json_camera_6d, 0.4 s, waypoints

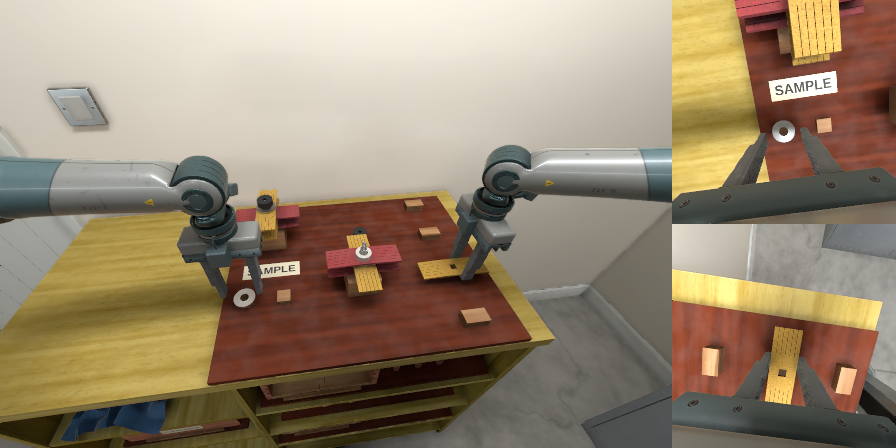R 298 97 653, 0 74 68, 13 67 -73, 48. L -200 135 580, 0 74 67, 99 -9 10, 62. Base. Camera 558, 0 -74 -67
{"right": {"position": [0.298, 0.097, 0.653], "rotation": [0.992, -0.089, 0.095, 0.130, 0.671, -0.730], "gripper": 0.048}, "left": {"position": [-0.200, 0.135, 0.580], "rotation": [-0.131, -0.668, 0.733, 0.991, -0.085, 0.099], "gripper": 0.062}, "base": [0.000, 0.000, 0.000]}

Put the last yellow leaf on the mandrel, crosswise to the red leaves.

{"right": {"position": [0.275, 0.044, 0.604], "rotation": [0.924, -0.258, 0.284, 0.384, 0.626, -0.679], "gripper": 0.047}, "left": {"position": [-0.200, 0.135, 0.579], "rotation": [-0.131, -0.669, 0.732, 0.991, -0.085, 0.099], "gripper": 0.062}, "base": [0.000, 0.000, 0.000]}
